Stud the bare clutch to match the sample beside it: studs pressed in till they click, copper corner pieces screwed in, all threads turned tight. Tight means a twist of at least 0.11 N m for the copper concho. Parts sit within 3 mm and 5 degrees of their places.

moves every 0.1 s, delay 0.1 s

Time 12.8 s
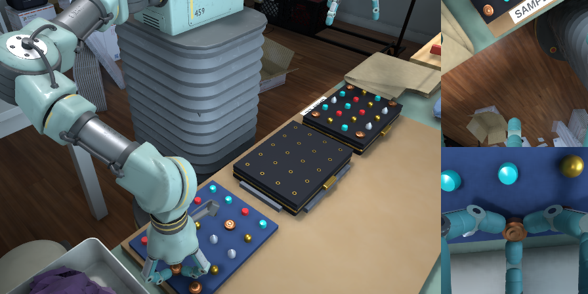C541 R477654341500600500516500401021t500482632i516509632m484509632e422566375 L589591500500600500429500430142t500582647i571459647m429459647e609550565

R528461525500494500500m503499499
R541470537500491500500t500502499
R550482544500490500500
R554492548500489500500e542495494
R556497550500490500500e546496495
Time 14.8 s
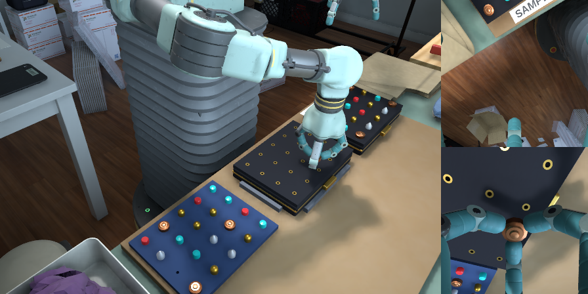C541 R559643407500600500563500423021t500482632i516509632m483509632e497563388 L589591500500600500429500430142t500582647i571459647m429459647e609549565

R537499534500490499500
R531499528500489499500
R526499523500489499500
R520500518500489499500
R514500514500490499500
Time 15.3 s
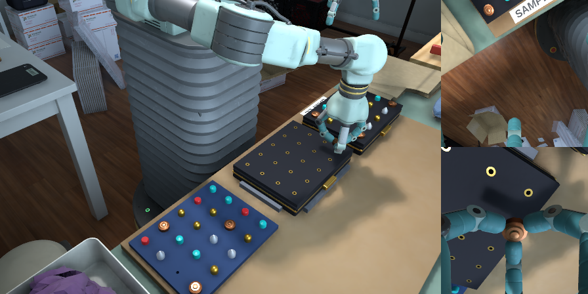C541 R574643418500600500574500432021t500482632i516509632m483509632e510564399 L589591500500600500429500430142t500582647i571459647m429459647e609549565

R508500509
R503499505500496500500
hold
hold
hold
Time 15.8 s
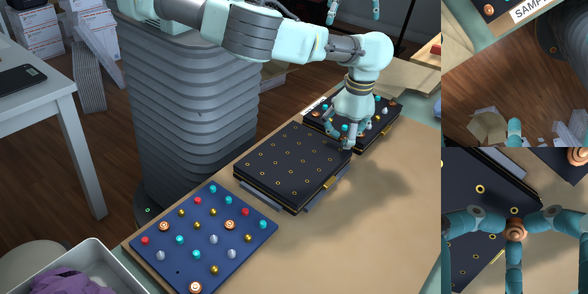C541 R577643421500600500579500438021t500482632i516509632m483509632e512564401 L589591500500600500429500430142t500582647i571459647m429459647e609549565

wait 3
R498499499
hold
hold
R498508500t500504497i495496496m504497498
R498516501t500505497i494496496m505497498
R498520501m506497497
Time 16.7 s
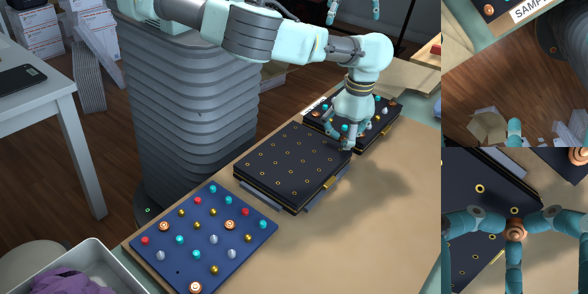C541 R577645421500600500579500438020t500482632i516508632m483508632e512565401 L589591500500600500429500430142t500582647i571459647m429459647e609549565

R498517501
R499512500
R498508500
hold
hold
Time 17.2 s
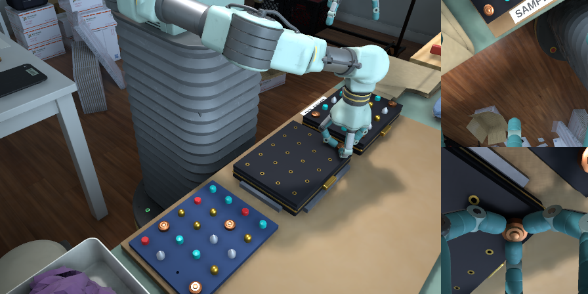C541 R577651421500600500579500438020t500482632i516508632m484509632e512569402 L589591500500600500429500430142t500582647i571459647m429459647e609549565

hold
hold
R498499500500524500500t500506496i491495494m509495494
R498499500500549500500t500507496i490494493m510494493e500509501
R498499500500569500500
R498499499500578500500
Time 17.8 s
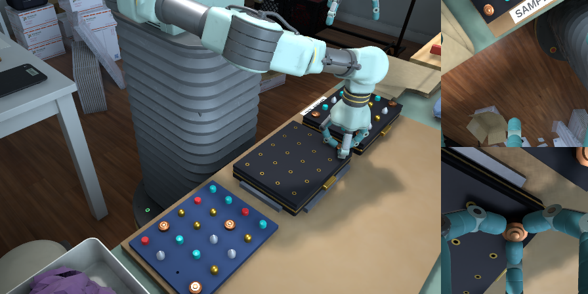C541 R577651421500600500558500419020t500482631i516508631m485509631e512571402 L589591500500600500429500430142t500582647i571459647m429459647e609549565

R498499499500581500500i489495493
R498499499500582500500e497516500
R498499499500582500500
R498499500500582500500
R498499500499582500500
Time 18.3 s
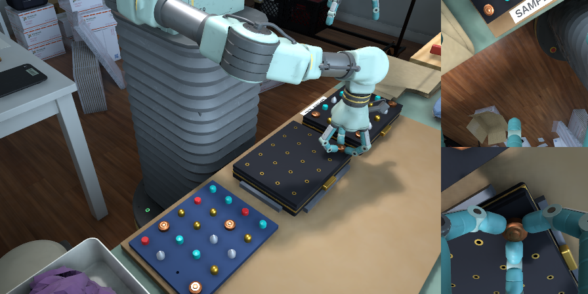C541 R577651421500600500456500410019t500482631i516508631m485509631e511576401 L589591500500600500429500430142t500582647i571459647m429459647e609549565

R497499500499582500500
R497499500499582500500
R497499500500582500500
R497498500500582500500e498519503
R497498500500582500500
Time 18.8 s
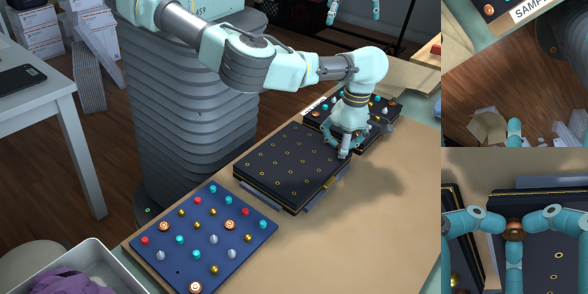C541 R577651421500600500400500499019t500482632i516508631m484508631e510581402 L589591500500600500429500430142t500582647i571459647m429459647e609549565

R497498500500582500500
R498498500500582500500
R498498500500582500500
R498499501500583500500i490496494m510493493
R498498501500582500500
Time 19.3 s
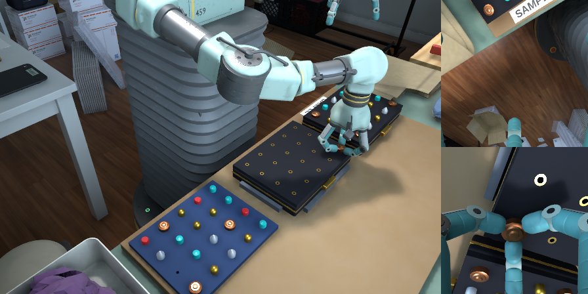C541 R577651421500600500454500589019t500482632i516508631m484508631e508588403 L589591500500600500429500430142t500582647i571459647m429459647e609549565

R498498501500582500500e499520509
R498498500500582500500
R499498500500582500500
R499498500500580500500
R499498500500576500500e501512508
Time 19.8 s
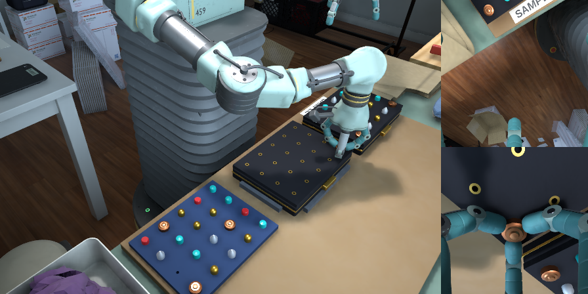C541 R577651421500600500559500581019t500482632i516508631m484508631e508595406 L589591500500600500429500430142t500582647i571459647m429459647e609549565

R499498500500558500500
R499498500500535500500
hold
hold
hold
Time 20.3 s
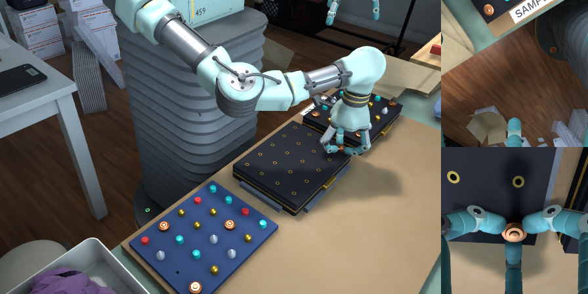C541 R577651421500600500595500532019t500482632i516508631m484508631e508597407 L589591500500600500429500430142t500582647i571459647m429459647e609549565

hold
R499498500500498500500t500506497i491496495m508493494
R499498500500492500500t500503499i496498498m504497498e502492498
R499498500499474500500t500499500i501500500m500501500e503480493
R498497499500455500500t500498500i502501500m499501500e505469489
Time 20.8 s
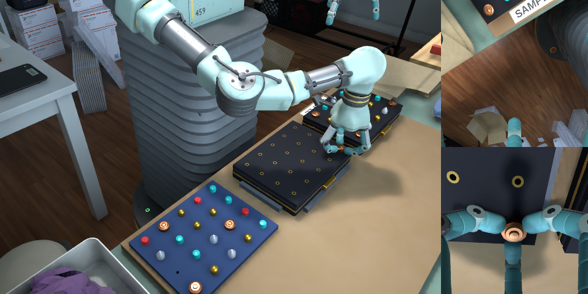C541 R577651421500600500592500539021t500481632i516509632m483508632e508595406 L589591500500600500429500430142t500582647i571459647m429459647e609549565

R498498499500438500500t500497500i503501500m498502500
R498498499500429500500i502501500m498502500
R498499500500424500500t500498500i502501500
R498498500500423500500
R498498500501422500500i501501500m499501500
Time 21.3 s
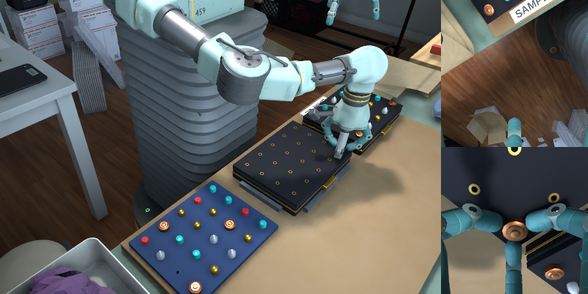C541 R577651421500600500525501597027t500478632i519510632m481510632e509585402 L589591500500600500429500430142t500582647i571459647m429459647e609549565

R498498500501421500500t500499500m499501500
R498499500501421500500i501501500
R498499500500421500500m499501500
R499498500500421500500
R499498500500421500500
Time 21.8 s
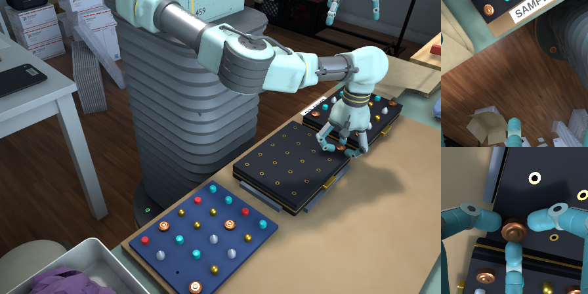C541 R577651421499600500427500569030t500477632i520511632m480511632e510578401 L589591500500600500429500430142t500582647i571459647m429459647e609549565

R499498500500421500500
R498499500500421500500
R498499500500421500500
R498499500501421500500
R499498500501422500500e502493502
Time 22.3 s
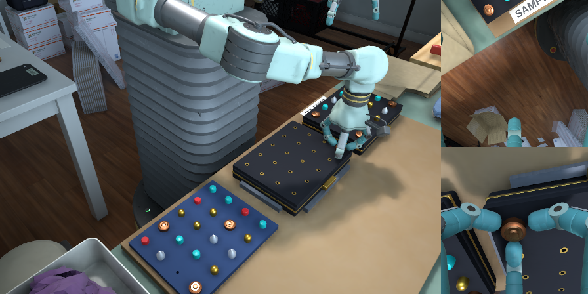C541 R577651421500600499405499470030t500477632i520511632m479511632e511573402 L589591500500600500429500430142t500582647i571459647m429459647e609549565

R499498500501422500500
R498498500500421500500
R499498500500421499500
R498499501500421500500
R498499501500425500500t500504501i497499501m503499501
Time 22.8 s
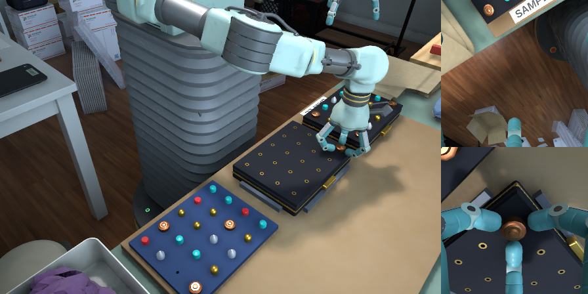C541 R577651421500600500480500402030t500477632i520511632m479511632e512569402 L589591500500600500429500430142t500582647i571459647m429459647e609550565

R498499500500445500500t500505501i496498501m504498501
R499499500500467500500t500505500i496498500
Rt500504500i495497500m505498500
Rt500498500i499500500m505497500
Rt500500498i498499498m503499498
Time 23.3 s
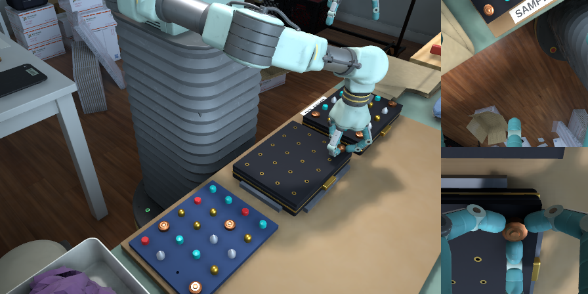C541 R577651421500600500528500404022t500481633i516510633m483509634e513567403 L589591500500600500429500430142t500582647i571459647m429459647e609550565

Rt500504496i494496495m507496495
Rt500507496i492495494m508496494
R498498500500505500500
R498498500500525500500
R498498500500549499500
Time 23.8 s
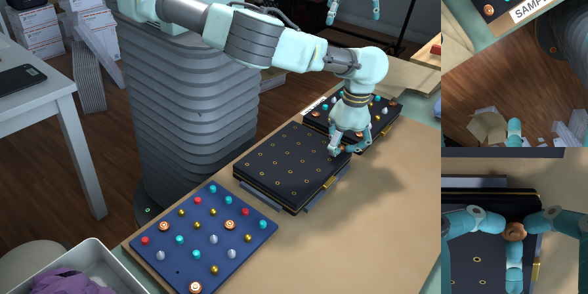C541 R577651421500600500522500403020t500482632i516509632m485509632e513568403 L589591500500600500429500430142t500582647i571459647m429459647e609550565

R498498500500569499500
R499498500500578499500m507495495e497512499
R499498500500582500500t500506497i491495495m508494494
R499497500500583500500t500507496i490494494m509494493
R499498500500583500500t500508496m510494493
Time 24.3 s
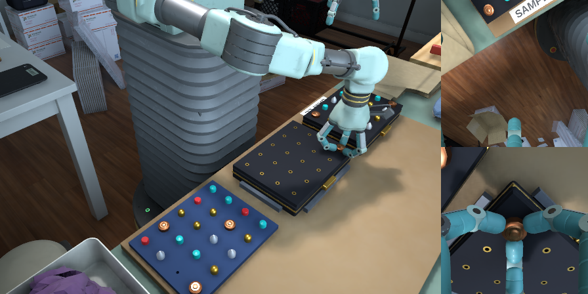C541 R577651421500600500431500428020t500482632i516509632m485509632e512571402 L589591500500600500429500430142t500582647i571459647m429459647e609549565

R498498500500583500500i489494493
R498498500500583500500
R498498500500584500500m510493493
R498498500500584500500e498516501
R498498500500584500500
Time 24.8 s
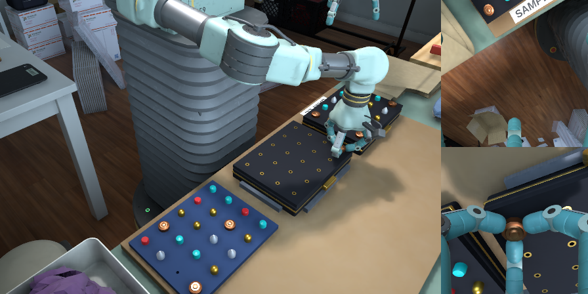C541 R577651421500600500405500531019t500482632i515509632m485508632e511576401 L589591500500600500429500430142t500582647i571459647m429459647e609549565

R498498500500583500500
R498498500500583500500
R498498500500583500500
R498498500500583500500
R498498500500583500500e499519505
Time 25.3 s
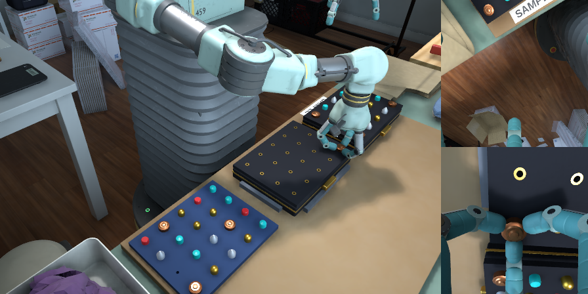C541 R577651421500600500487500599019t500482632i515509632m485508632e509582402 L589591500500600500429500430142t500582647i571459647m429459647e609549565

R498498500500584500500
R498498500500584500500i491493494
R498498500500584500500
R498498500500583500500
R498498500500579500500
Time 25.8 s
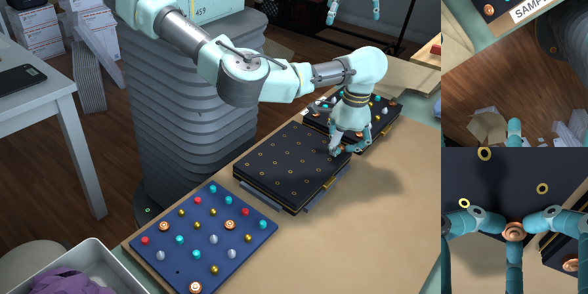C541 R577651421500600500584500555019t500482632i516509632m485509632e508589403 L589591500500600500429500430142t500582647i571459647m429459647e609549565

R498498500500558500500
R498498500500534500500
hold
hold
Ri490493493m509492493
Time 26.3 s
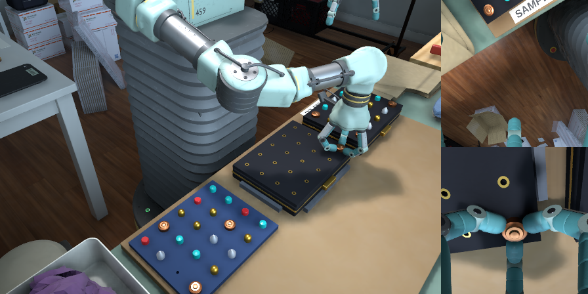C541 R577651421500600500600500507019t500482632i516509632m485509632e508592404 L589591500500600500429500430142t500582647i571459647m429459647e609549565

hold
Rt500505497i492495495m507494495
R498498500500498500500t500502499i497498498m503498498
R498497500500492500500t500499500i501500500m500501500
R498498500500473499500t500498500i502501500m498501500
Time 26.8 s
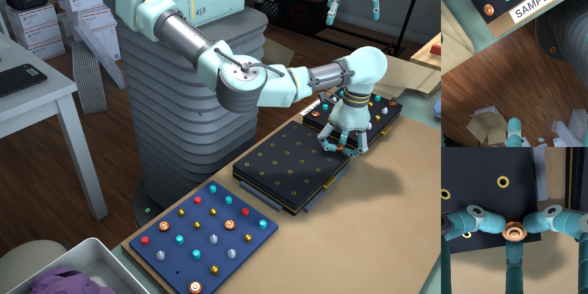C541 R577651421499600500600500509021t500481632i517509633m484509633e508592404 L589591500500600500429500430142t500582647i571459647m429459647e609549565

R498498500500452499500t500497500i503501500m497502500
R498499500500434499500t500496500i503501500
R499499500500425500500t500497500m498502500
R499499500500420500500i501501500m498501500e505485499
R499498500500418500500
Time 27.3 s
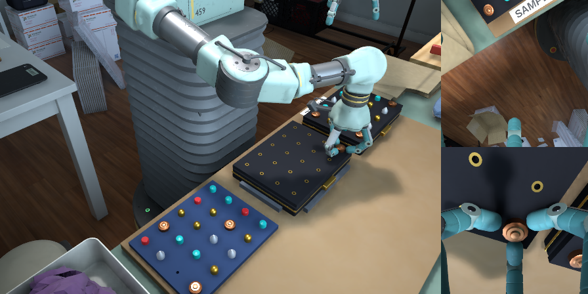C541 R577651421500600500563500578029t500477632i520511633m481511633e509587402 L589591500500600500429500430142t500582647i571459647m429459647e609549565

R499498500500417500500
R499498500500417500500
R498499500500417500500
R498498500500417500500
R498498500500417500500
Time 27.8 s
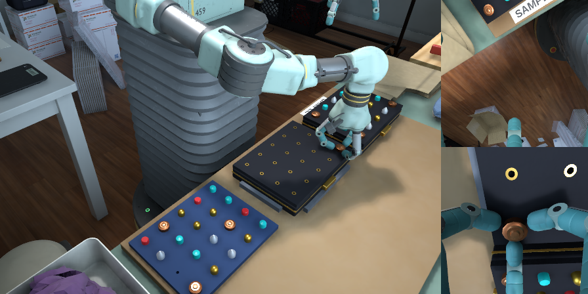C541 R577651421500600500457500590030t500477632i520511633m480511633e510580402 L589591500500600500429500430142t500582647i571459647m429459647e609549565

R498498500500417500500
R499499500500417500500
R498499500500417500500
R499498500500417500500e503491502
R498498500501417500500
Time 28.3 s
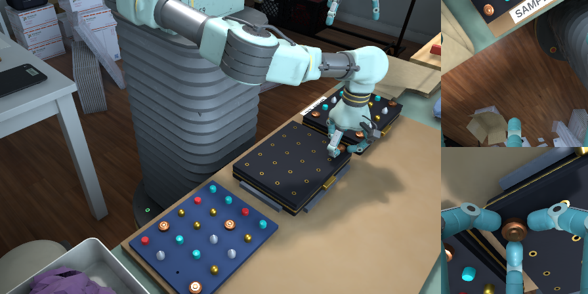C541 R577651421500600499400500501030t500477632i520511633m480511633e511574402 L589591500500600500429500430142t500582647i571459647m429459647e609549565

R499498500501417500500
R498499500500416500500
R499499500500416500500
R498499500500416500500
R498499500500417500500
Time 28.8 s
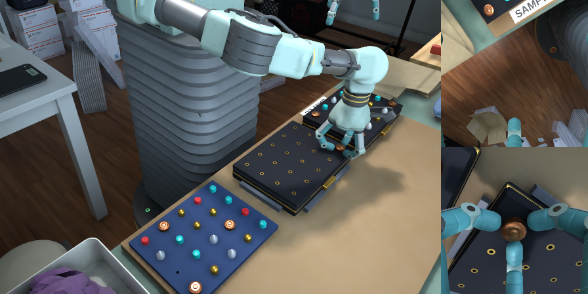C541 R577651421500600500456500410030t500477632i520511633m480511633e512570402 L589591500500600500429500430142t500582647i571459647m429459647e609549565

R498499500500421500500t500505500i496498500m504498500
R499498500500442500500t500506500i495498500
R499498500500466500500i495498500m504497500
Rt500499500i495497500m504497500
Rt500500499i498498498m502499498
